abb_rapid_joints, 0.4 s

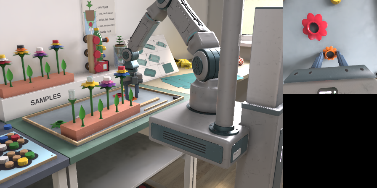R joints 27 49 19 98 -24 38 26, 581 -120 801, -1 0 -100, -34 -94 1, 45. Torso joints 509. Base. Camera -442 908 1267, 65 -70 -30, -74 -68 -1
MoveAbsJ [26.6,48.9,19.1,97.9,-24.3,37.7,25.6], vmax, fine, tool0;
g_MoveTo 44.6;
Set_torso [508.7];
Set_base [0.0,0.0,0.0];

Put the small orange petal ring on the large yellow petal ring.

g_MoveTo 30.6;
Set_base [-0.2,0.0,0.0];
